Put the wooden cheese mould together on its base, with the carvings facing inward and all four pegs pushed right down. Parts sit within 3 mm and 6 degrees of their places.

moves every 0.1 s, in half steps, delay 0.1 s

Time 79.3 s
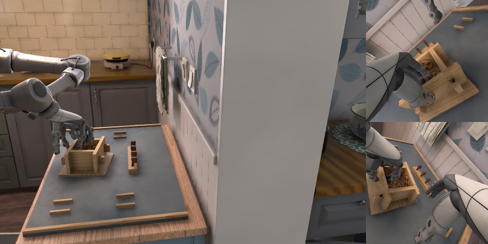C522 R405618496500600500574500567095t510496634i526607636m507607635r489543571e342551404 L392638534502600500400502499023t515469634i526430636m507429635r489457571e375579622

L496458502
L496458502
L498468502
L500480500
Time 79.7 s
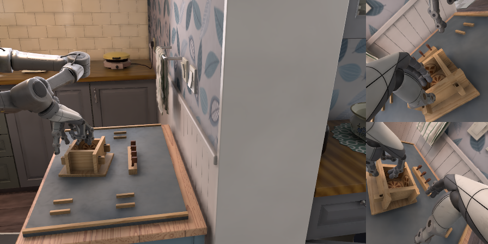C522 R405618496500600500574500567095t510496634i526607636m507607635r489543571e342551404 L392631534503600500400503499026t515470634i526428636m507428635r489457571e376575623

L498490502
hold
L498498502
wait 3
Lt499504500i499495501m500503498
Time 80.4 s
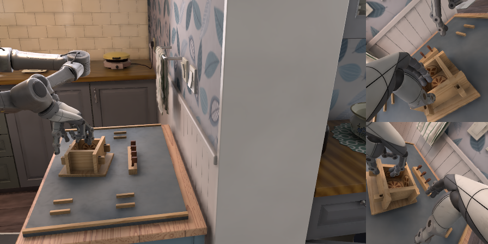C522 R405618496500600500574500567095t510496634i526607636m507607635r489543571e342551404 L392629534502600500400502499026t515470634i526428636m507428635r489457571e376574623

Lt498515502i498482503m499515486
Lt496527501i497470501m499523468
Lt495529499i495468497m500520458
Lt496524497i494479496m501506466
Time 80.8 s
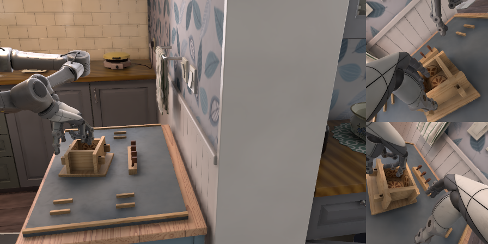C522 R405618496500600500574500567095t510496634i526607636m507607635r489543571e342551404 L392629534502600500400502499049t511491636i523403638m505450609r489457571e376574623

Li494491497m501501483
Li497498499m500501493
Lm500501495
hold
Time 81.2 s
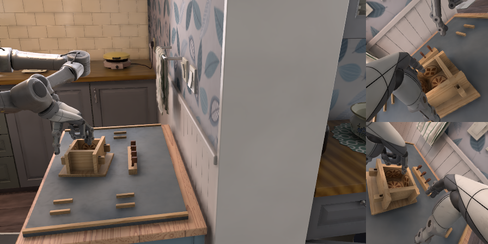C522 R405618496500600500574500567095t510496634i526607636m507607635r489543571e342551404 L392629534502600500400502499072t509510633i517388634m506454583r489457571e376574623

hold
Rt500499500i499501500m499496500
Rt500498500i496503500m498479494
Rt499496499i493504499m498453477
Rt500496499i493504499m500452458
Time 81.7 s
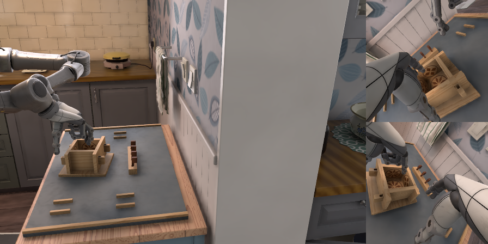C522 R405618496500600500574500567093t509495634i524609636m506598634r489543571e342551404 L392629534502600500400502499073t509510633i517388634m506453580r489457571e376574623

Rt500496499i495502499m502470457
Rm501488475
Rt500499500i499500500m501497491
Rm500498494
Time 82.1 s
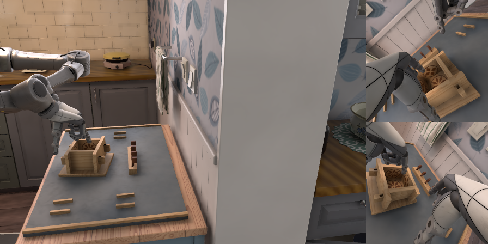C522 R405618496500600500574500567074t509490633i517612634m506549586r489543571e342551404 L392629534502600500400502499073t509510633i517388634m506453580r489457571e376574623

hold
hold
L500490502500506500500t501495500i500508501e499486510
L509482505498514500500t501491501i499511501
